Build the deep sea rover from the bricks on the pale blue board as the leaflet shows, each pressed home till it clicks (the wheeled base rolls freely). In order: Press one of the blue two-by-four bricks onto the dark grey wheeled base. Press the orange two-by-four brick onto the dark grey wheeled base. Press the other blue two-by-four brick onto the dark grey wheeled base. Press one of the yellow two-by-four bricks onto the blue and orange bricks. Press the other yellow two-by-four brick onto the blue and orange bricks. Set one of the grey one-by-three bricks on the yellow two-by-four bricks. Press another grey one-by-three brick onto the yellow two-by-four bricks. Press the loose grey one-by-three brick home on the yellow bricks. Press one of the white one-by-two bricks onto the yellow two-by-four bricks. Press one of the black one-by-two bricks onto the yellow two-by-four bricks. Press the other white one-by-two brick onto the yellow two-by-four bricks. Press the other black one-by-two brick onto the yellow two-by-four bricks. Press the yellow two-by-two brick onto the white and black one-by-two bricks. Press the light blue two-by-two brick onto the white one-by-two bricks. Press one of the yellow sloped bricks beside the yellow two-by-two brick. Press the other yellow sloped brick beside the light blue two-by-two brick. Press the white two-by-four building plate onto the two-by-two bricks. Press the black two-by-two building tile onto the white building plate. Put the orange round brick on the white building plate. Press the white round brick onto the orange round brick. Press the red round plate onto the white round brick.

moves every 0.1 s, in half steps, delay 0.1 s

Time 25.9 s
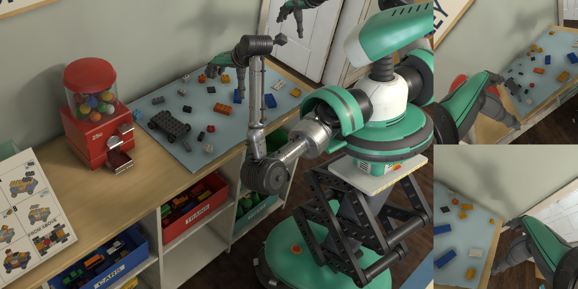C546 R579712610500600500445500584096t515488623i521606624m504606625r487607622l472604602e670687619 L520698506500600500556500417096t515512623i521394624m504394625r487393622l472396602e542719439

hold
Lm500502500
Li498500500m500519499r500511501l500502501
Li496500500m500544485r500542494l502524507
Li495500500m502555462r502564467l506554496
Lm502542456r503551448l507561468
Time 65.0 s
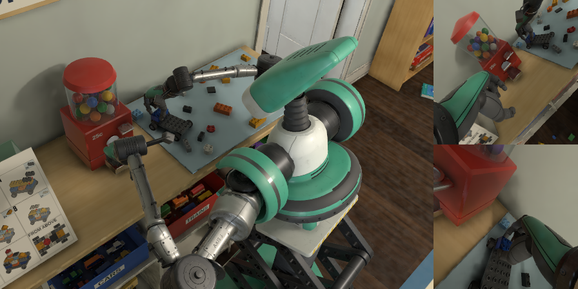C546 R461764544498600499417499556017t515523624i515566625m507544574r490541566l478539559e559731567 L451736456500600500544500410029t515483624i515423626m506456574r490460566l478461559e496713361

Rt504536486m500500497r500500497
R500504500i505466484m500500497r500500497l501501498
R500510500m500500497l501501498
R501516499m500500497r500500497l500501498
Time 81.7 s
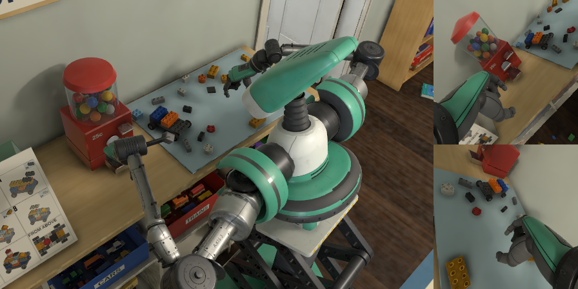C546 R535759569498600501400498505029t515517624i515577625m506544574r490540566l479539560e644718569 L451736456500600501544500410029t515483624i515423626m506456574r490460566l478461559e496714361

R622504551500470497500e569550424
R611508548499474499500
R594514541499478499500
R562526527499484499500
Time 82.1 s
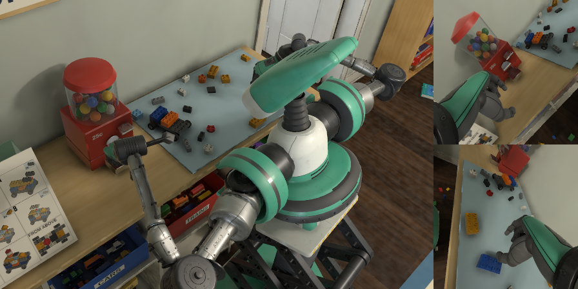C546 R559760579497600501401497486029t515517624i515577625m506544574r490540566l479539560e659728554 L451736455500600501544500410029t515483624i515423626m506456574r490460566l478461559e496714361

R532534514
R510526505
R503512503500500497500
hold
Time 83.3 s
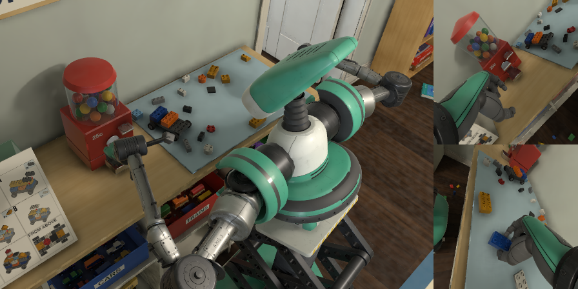C546 R567773583499600501402499479022t515521624i515572625m507544574r490540566l479539560e663731549 L451737456500600500544500410029t515483624i515423626m506456574r490460566l478461559e496714361

Rt500504500i500496500
Rt500504500i500496500
R501496499t500501500i500498500
R501482499t500505499i501494499r500500499l500500499
R496466498t501512497i502488497m500500497r500500497l500500497
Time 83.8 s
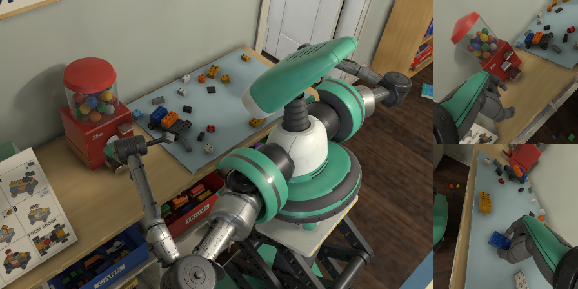C546 R567773583499600501402499479017t515525625i515569626m507544574r490540566l479539560e663731549 L451736456500600500544500410029t515483624i515423626m506456574r490460566l478461559e496714361

R472458487500506500500t501517495i502483495
R448460472500514500500m500500497r500500497l501500497
R420472457500522500500t501517495i502483495m500500497r500500497l501501498
R401484447500528500500t501516496m500500497l501501498
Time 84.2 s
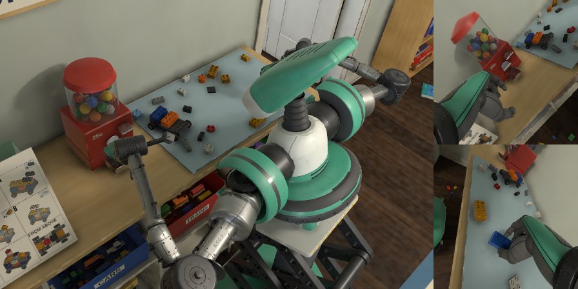C546 R562766580499600501401499484014t515526624i515568625m507544571r491540563l479539557e661729552 L451736456500600500544500410029t515483624i515423626m506456574r490460566l478461559e496714361

R391492440500530500500m500500497r500500497l500500498
R388492439501530501500m500500497l500500498
R390492441500528503500m500500497r499500497l500500498
R390492441500528503500e392450577
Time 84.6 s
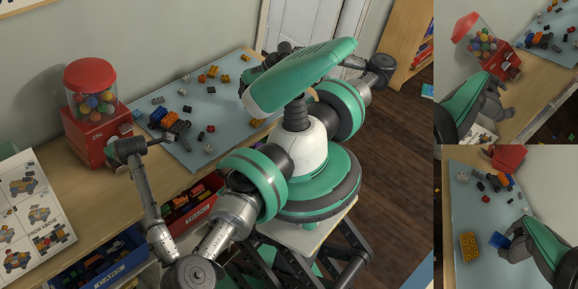C546 R541763569499600501400499503015t515526624i515567625m507544567r491540560l479540554e650721565 L451736456500600500544500410029t515483624i515423626m506456574r490460566l478461559e496714361

R390492441501530501500m500500497r500501498l500501498e371440569
R388490442501530501500e359436556
R388492442501530501500e342444538
R388492442501530501500m500501499r499501499l500501499e338450521
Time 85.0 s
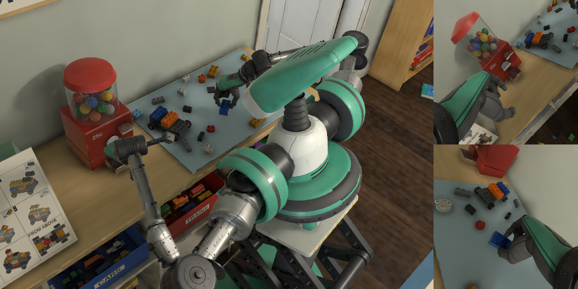C546 R519762556499600500403499522015t515526624i515567625m507544564r490541557l479541552e624710579 L451736456500600500544500410029t515483624i515423626m506456574r490460566l478461559e496714361

R390492441501530501500e336456501
R390492441500530503500e342466484
R399492446500526503500r500502499e363476474
R414496453500522503500e388486469
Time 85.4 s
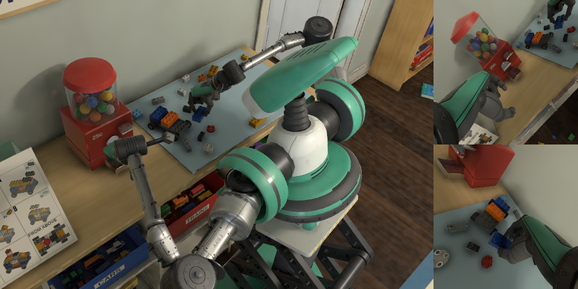C546 R497760543499600499409500542015t515526624i515567625m507545563r490542556l478542551e591701580 L451736456500600500544500410029t515483624i515423626m506456574r490460566l478461559e496713361

R446508471501516501500
R474520486
R493520495
hold
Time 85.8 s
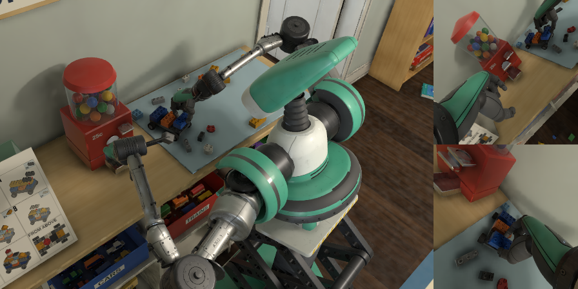C546 R484762536499600499414499552015t515526624i515567625m507545563r490543556l478542551e574700574 L451737455500600500544500410029t515483624i515423626m506456574r490460566l478461559e496713361

hold
hold
R499500499
R497504494
hold
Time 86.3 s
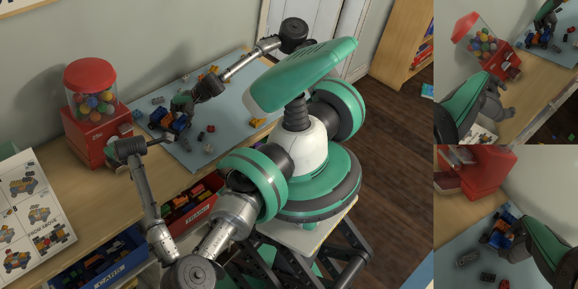C546 R484763536498600499414499552015t515526624i515567625m507545563r490543556l478542551e574700574 L451736455500600500544500410029t515483624i515423626m506456574r490460566l478461559e496713361

R499506499
R500504503
R500506503
R500506503
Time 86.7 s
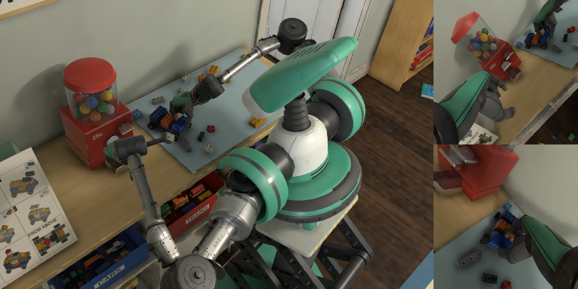C546 R483764535498600499414499552015t515526624i515567625m507545563r490543556l478542551e573701574 L451736455500600500544500410029t515483624i515423626m506456574r490460566l478461559e496713361

R501506501
R501510499
R501512499
R501512499
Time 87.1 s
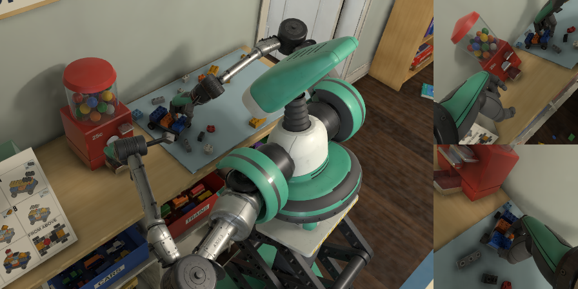C546 R483765536498600499414499552015t515526624i515567625m507545563r490543556l478542551e573701574 L451736455500600500544500410029t515483624i515423626m506456574r490460566l478461559e496713361

hold
hold
hold
R501518499t502526492i504474491m500500501r500500501
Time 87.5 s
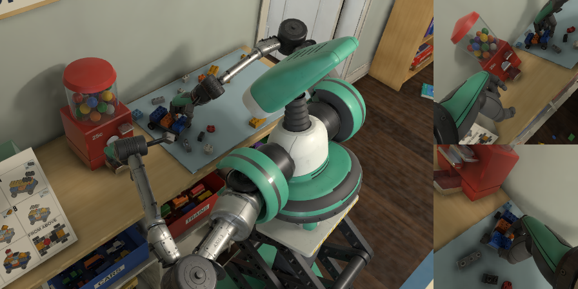C546 R483765536498600500414498552015t515526624i515567625m507545563r490543556l478542551e573701574 L451736455500600500544500410029t515483624i515423626m506456574r490460566l478461559e496713361

R501524499t504534486i506466485
R501528499t504535486
R503532500m500500499r500500499
R501536499t504534486
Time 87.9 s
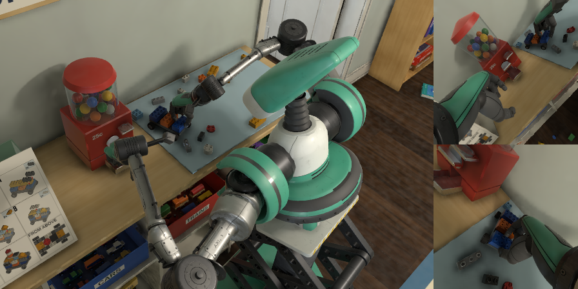C546 R483765536497600500415498552014t515528624i515567625m507545564r490543557l478542551e573702574 L452736455500600501544501410029t515483624i515423626m506456574r490460566l478461559e496713361

R501534499
R503532497
R503532497499498496500
hold
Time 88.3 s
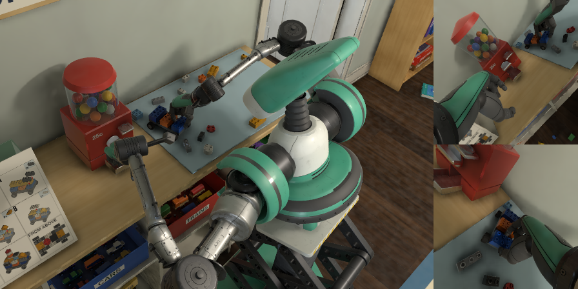C546 R483767536497600500415497552013t515528624i516567625m507545562r490543556l478542551e573703574 L452736455500600500544501410029t515483624i515423626m506456574r490460566l478461559e496713361

hold
hold
hold
R504516499
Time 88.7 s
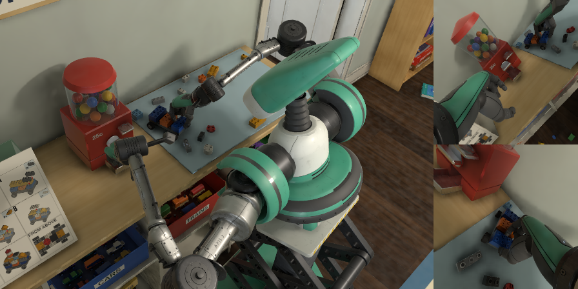C546 R483767536496600500414497552013t515528623i516568625m507545562r490543556l478542551e572703574 L452736455500600500544501410029t515483624i515423626m506456574r490460566l478461559e496713361

R503504500t503526491i504473490e503492500
R500500500t501509498i501490498
R499500499t499500500i499501500
R500498497t500499500i499502500
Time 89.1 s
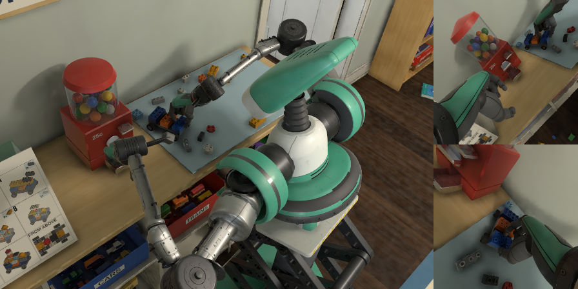C546 R483766536498600500414498552014t515527624i519568625m507545562r490543556l478542551e573702574 L451737456500600500544500410029t515483624i515423626m506456574r490460566l478461559e496714361

R501498499t500499500i499502500
R500496500t500498500i499502500
R500492500i499502500
R500476500
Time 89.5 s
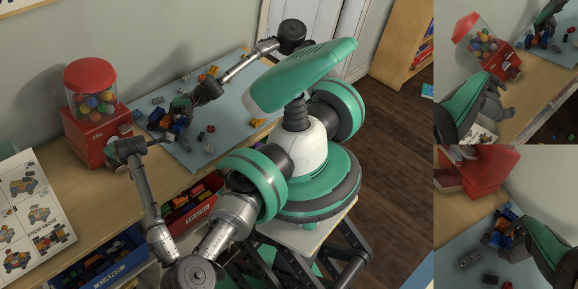C546 R483766536499600500414499551018t514525624i516571625m507545562r490543556l478542551e573701574 L451736455500600500544500410029t515483624i515423626m506456574r490460566l478461559e496714361

R504458507t501498500i500503500
R514458539500498500500t500492500i499506500m500499505r500498504l500498504
R527470578500494500500i499504500m500499506r500499504l500499503e570498523
R539488608500492500500t500494500m499501507r500498507l501498506e593508529
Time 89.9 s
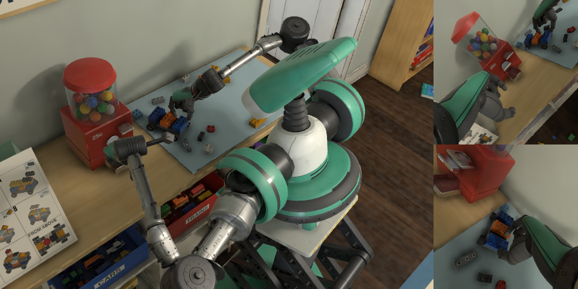C546 R484759538498600500414499551022t515522624i516574626m507544563r490542557l478541551e576699575 L451736455500600501544500410029t515483624i515423626m506456574r490460566l478461559e496714361

R544500622499490499500i500501500m499500506e599518526
R546506628499490499500m500500505r500500503l500500503e597528520
R546508628500490500500m500499504r500500502l500500502e587528513
R545506627500490500500r500500502l500500502
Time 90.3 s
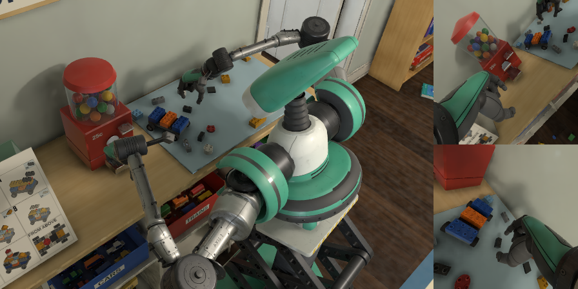C546 R492758562499600499411499545029t515516624i515577625m506544572r490541563l479539557e595703580 L451736456500600500544500410029t515483624i515423626m506456574r490460566l478461559e496713361

R545506627500490500500
R546506628500490500500r500500502
R546504628500490500500
R545504627500490500500e530510497
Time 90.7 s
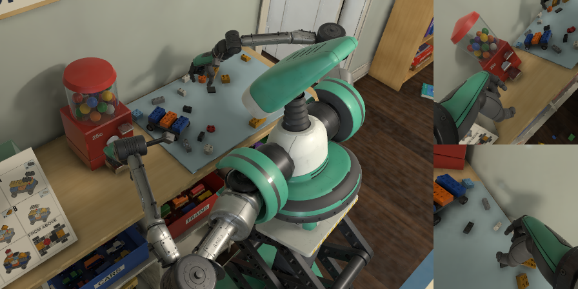C546 R501759589498600500408498539029t515516624i515577625m506543574r490541565l478539559e609708581 L451736456500600500544500410029t515483624i515423626m506456574r490460566l478461559e496714361

R544506625503490500500
R540506618503490500500
R536512602500492500500
R522522566500494500500
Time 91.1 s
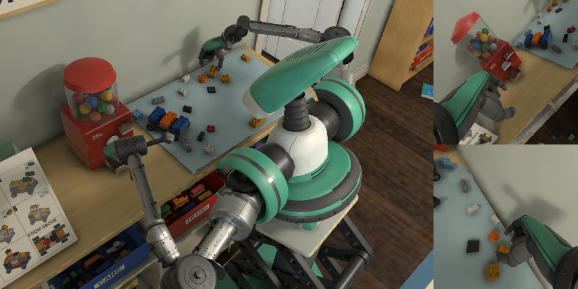C546 R510760618498600500405498532029t515516624i515577625m506543574r490541566l478539559e613712581 L451736455500600500544500410029t515483624i515423626m506456574r490460566l478461559e496713361

R511532533
R502524509
R501510501
hold
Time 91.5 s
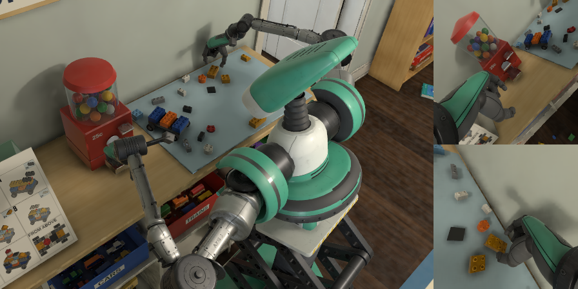C546 R513765624498600500405498531029t515516624i515577625m506543574r490541566l478539559e612714582 L451736456500600500544500410029t515483624i515423626m506456574r490460566l478461559e496713361

hold
R499514499
R496530498t500503500i499497500
R496538498t500505500i499495500
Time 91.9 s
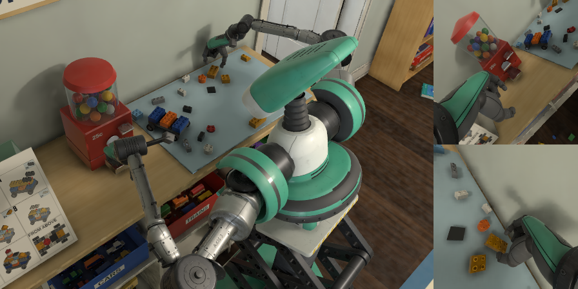C546 R513766624498600500405498531029t515516624i515577625m506543574r490541566l478539559e612714582 L451736456500600500544500410029t515483624i515423626m506456574r490460566l478461559e496713361

R497532500i500495500
R500520500t500504500i500494500
Rt500503500i500494500
Rt500503500i500494500
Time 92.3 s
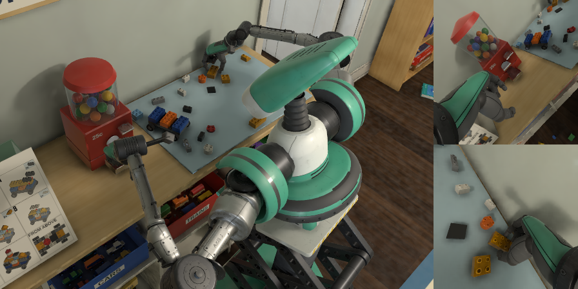C546 R512773624498600500405498531021t515521624i515571626m506543574r490541566l478539559e612716582 L451736456500600500544500410029t515483624i515423626m506456574r490460566l478461559e496713361

Rt500503500i500494500
Rt500504500i500494500
R500496500t500502500i500496499
R500480500t501509498i502490497m500500498r500500498l500500499
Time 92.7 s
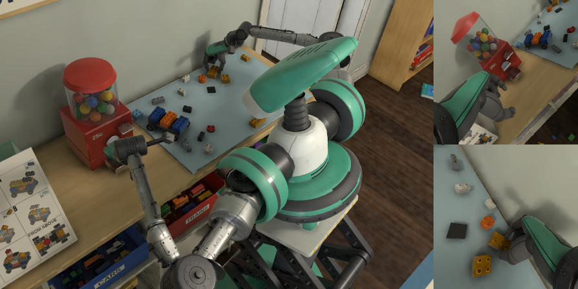C546 R512773624498600500405498531017t515523624i515567626m506543574r490541566l478539559e612716582 L451736456500600500544500410029t515483624i515423626m506456574r490460566l478461559e496713361

R499460499501498501500t501515496i502485495m500500497r500500497l501500497e506482497
R495432491501494501500t501518496i502484495m500500497
R488414478500488500500t501518496i502483495m500500497r500500497
R469418448499474499500m500500497r500500497l501500498
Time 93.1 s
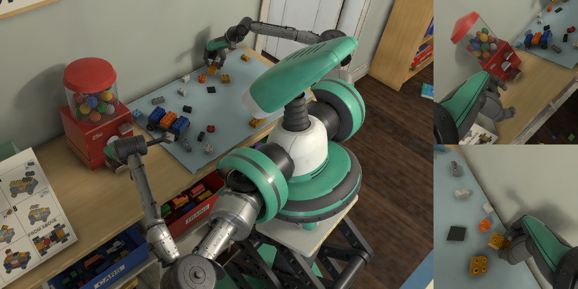C546 R512765624497600501404497529016t515524624i515565625m506544571r490541564l479539557e612713582 L451737456500600500544500410029t515483624i515423626m506456574r490460566l478461559e496714361

R450436418499458499500m500500497l500500498
R435464399501448499500m500500497r500500497l500500498e455488503
R432486392500444500500m500500497l500500498e446492503
R432498389500442500500m500500497r500500497l500501498e439496501
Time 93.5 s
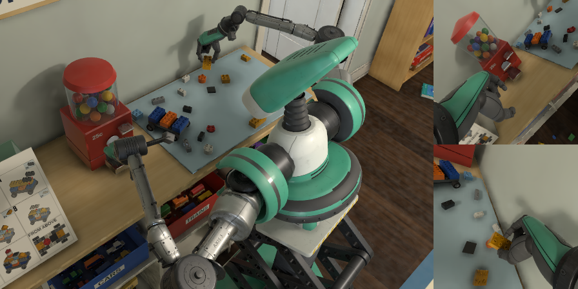C546 R501752606498600501400498499015t515524624i515565625m506544567r490540560l479539554e604710582 L451736455500600500544500410029t515483624i515423626m506456574r490460566l478461559e496714361

R432500389500442500500e432504500
R432500389500442500500m500500497r500501498l500501498e425502495
R432502389497442500500e416506490
R432498392497442500500e409504483
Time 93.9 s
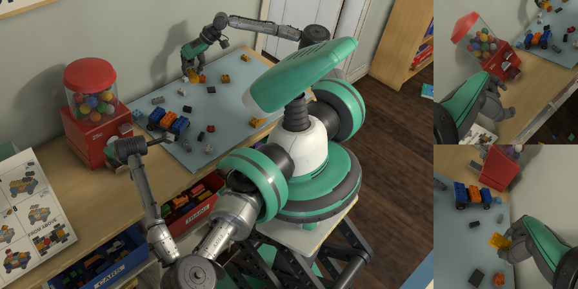C546 R489752586498600501407499464015t515524624i515565625m506544565r490541558l479540552e593710582 L451737456500600500544500410029t515483624i515423626m506456574r490460566l478461559e496714361

R433500391499442499500m500501499r499501499l500501499e402508475
R432498389500442500500e398508465
R433500391500444500500e395508455
R438504402499450501500r500501499e403508450
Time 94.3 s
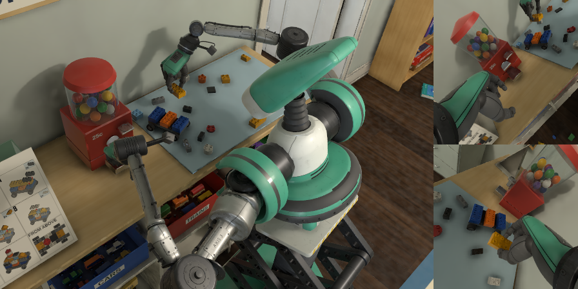C546 R475752563499600500429499430016t515524624i515565625m506545563r490542557l478541551e573711576 L451737456500600500544500410029t515483624i515423626m506456574r490460566l478461559e496714361

R449514417499458501500e416512449
R470526449499472501500
R488532478
R499526496500498500500
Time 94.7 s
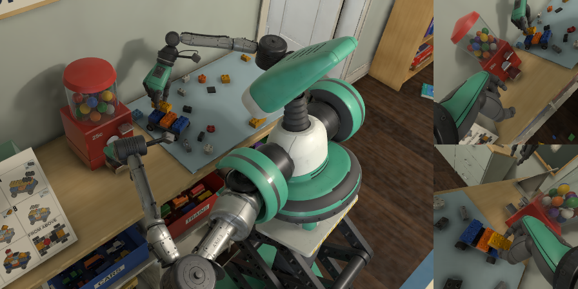C546 R465756546498600499454499411016t515524624i515565625m506545562r490543556l478542551e556714566 L451737455500600500544500410029t515483624i515423626m506456574r490460566l478461559e496713361

hold
hold
hold
R501500501
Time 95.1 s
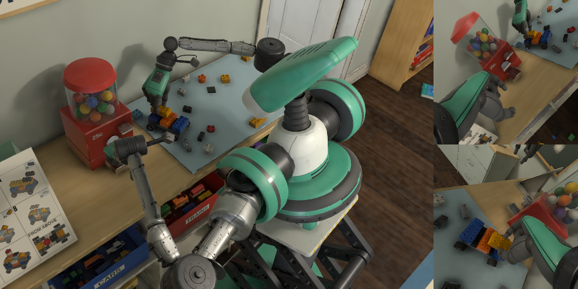C546 R465758546498600499454499411016t515524624i515565625m506545562r490543556l478542551e556715566 L451736456500600500544500410029t515483624i515423626m506456574r490460566l478461559e496713361

R500502500500502500500
R499504499
R500504497
R499504499
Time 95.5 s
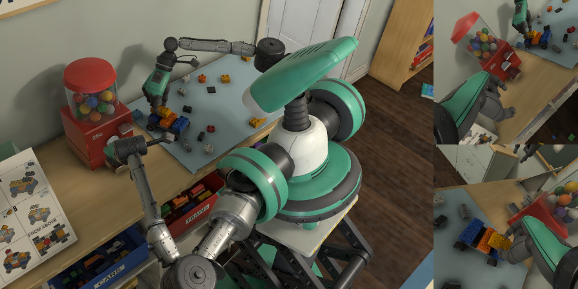C546 R465759546498600499453499412016t515524624i515565625m506545562r490543556l478542551e556715566 L451736456500600500544500410029t515483624i515423626m506456574r490460566l478461559e496713361

R499504499
R499506499
R500508500
R500510500
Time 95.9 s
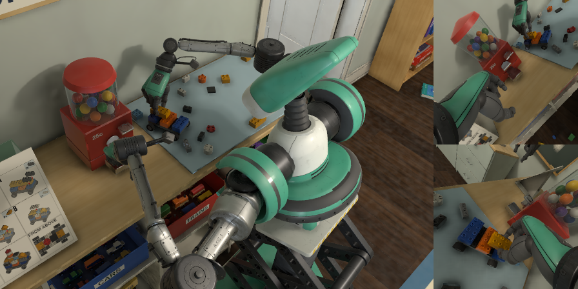C546 R464760545498600499453499412016t515524624i515565625m506545562r490543556l478542551e556716566 L451736456500600500544500410029t515483624i515423626m506456574r490460566l478461559e496713361

R503512500
R503514500
hold
R499512501
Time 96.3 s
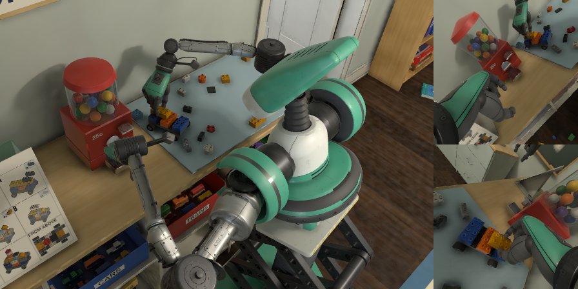C546 R465760545498600499453499412016t515524624i515565625m506545562r490543556l478542551e556716566 L451736455500600500544500410029t515483624i515423626m506456574r490460566l478461559e496713361

hold
hold
hold
R501516501t502522494i503480493m500500501
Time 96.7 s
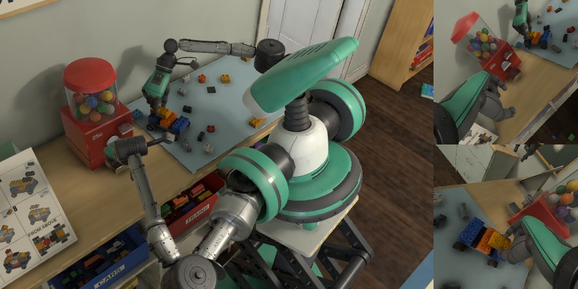C546 R464760545498600499453498412016t515524624i515565625m506545562r490543556l478542551e556716566 L451736455500600500544500410029t515483624i515423626m506456574r490460566l478461559e496713361

R501522501t504533488i506469487l500500501
R500526500t504536486i506466485
R500528500t504537485i507465484
R500528500
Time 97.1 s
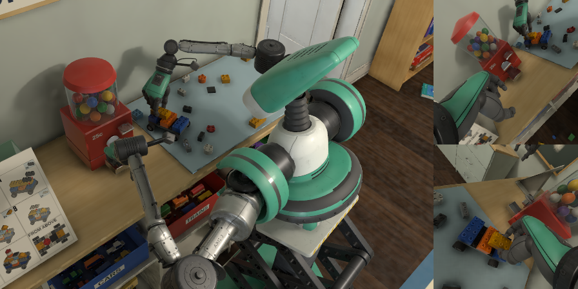C546 R464761545498600499453498412015t515525624i515565625m506545563r490543556l478542551e556717566 L452736455500600500544500410029t515483624i515423626m506456574r490460566l478461559e496713361

R500532500i506465483
hold
hold
hold
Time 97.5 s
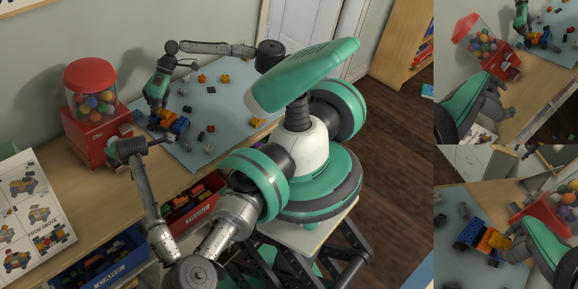C546 R465761545497600499453498412015t515525624i516564625m506545563r490543556l478542551e556717566 L452736455500600501544501410029t515483624i515423626m506456574r490460566l478461559e496713361

R501514501
R501502501t503528491i504473489
R500500503t501510498i501490498
R500500503t499500500i499500500
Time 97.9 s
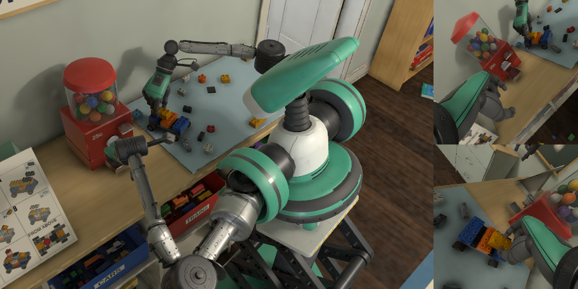C546 R465761545498600499453498412015t515524624i516564625m506545563r490543556l478542551e556717567 L451737455500600500544500410029t515483624i515423626m506456574r490460566l478461559e496713361

R501498501t499499500i499501500
Rt499498500i500501500
R500496500t500498499i500501499
R500492500t500496499i500503499
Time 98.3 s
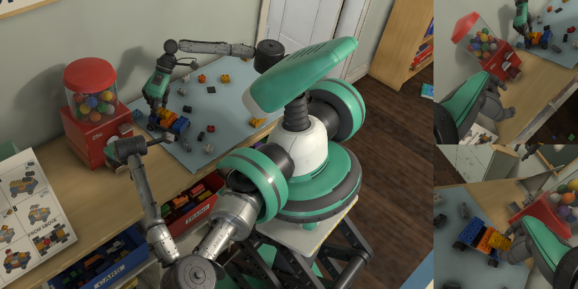C546 R465761545498600499453499412019t515522624i516567626m506545563r490543556l478542551e556717567 L451736455500600500544500410029t515483624i515423626m506456574r490460566l478461559e496713361

R500474500t500497500e499482499
R508458500500498500500i500504500m500500502r500499501l500499501e504474502
R541458503500484500500t500496501i500507501m500499505r500497503l500500503e526480517
R579472507500468500500t500497500m500498507r500498506l501498505e549492534
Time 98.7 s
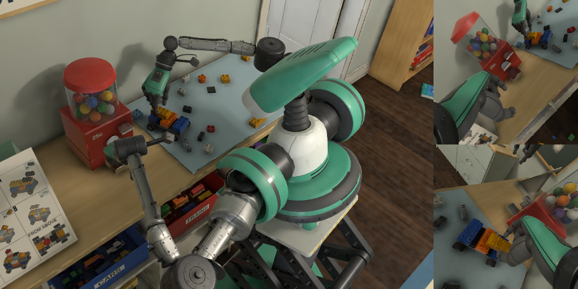C546 R466755545498600499455499411025t515518624i516571625m506545564r490542556l478541552e558713568 L451736456500600500544500410029t515483624i515423626m506456574r490460566l478461559e496713361

R611490510500454500500t500498500i499505500m500499507r500499504l501499503e566502543
R628502510500446500500m500500506r500500503l501498504e577508543
R637508511499442499500r500500502e579512539
R637510511500442497500r500500502l501499503e579512534
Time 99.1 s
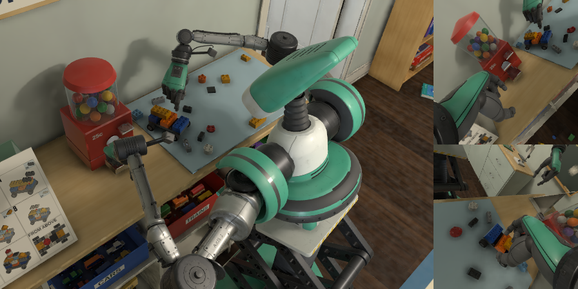C546 R485753547497600500480500402029t515516624i515577625m506543572r490540561l478540556e569713574 L451736456500600500544500410029t515483624i515423626m506456574r490460566l478461559e496713361

R637508511500442497500r500500502e579510528
R637508511500442497500r500500502e580508522
R637508511499440499500r500500502l500500501e580508517
R637510511499440499500r500500502e583508511
